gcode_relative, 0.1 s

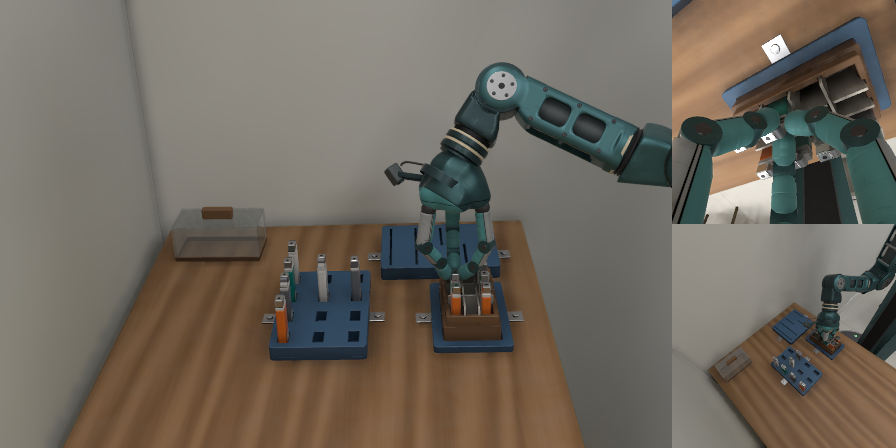R 334 213 86, -6 7 -100, -25 -97 -5, 7, tips 0 -13 152, 8 5 150, -12 7 151. Base. Camera -398 1017 686, 69 -57 -44, -66 -75 -6

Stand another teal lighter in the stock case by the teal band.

G91 G1 X0.1 Y0.0 Z-0.7 A0.0 B0.0 C0.0 S0.0
M100 (thumb) 0.5 -6.0 3.5
M100 (index) 4.0 2.0 2.0
M100 (middle) -6.0 5.5 5.0
